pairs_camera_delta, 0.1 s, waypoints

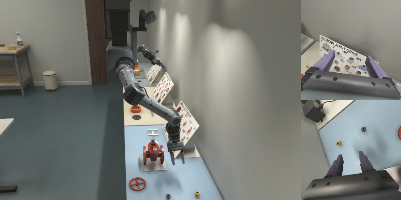R 168 373 1354, 16 98 -7, -96 17 22, 49. L 114 -349 2317, 68 47 57, 42 39 -82, 94. Base. Camera 1856, 3 -91 -42

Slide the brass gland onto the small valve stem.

R: position x=+10 y=+8 z=-9 rotation rx=-3.7 ry=-3.4 rz=-0.8 | L: position x=+0 y=+1 z=+0 rotation rx=+0.0 ry=-0.2 rz=-0.1 | base forward=+1 left=+0 turn_left=+0.0
